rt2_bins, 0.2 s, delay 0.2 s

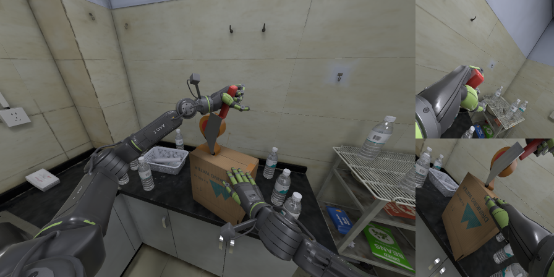R 443 114 1035, 36 28 -89, 70 55 46, 31, tips 55 104 74, 27 144 97, 4 156 98, -18 148 94, -40 125 83. L 603 153 1356, 24 -96 -17, -91 -16 -38, 9, tips -3 -23 121, 22 -57 74, 11 -38 65, -8 -35 63, -20 -33 61. Base. Head 29 28. Camera 101 45 1464, 78 42 -47, 48 -88 0

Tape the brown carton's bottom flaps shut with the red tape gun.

0 128 128 128 128 128 128 178 128 128 128 128 128 128 128 128 128 128 129 127 128 126 130 124 114 124 135 127 128 234 128 128 128 128 128 128 128 128 128 128 128 128 128 128 128 128 128 128 128 128
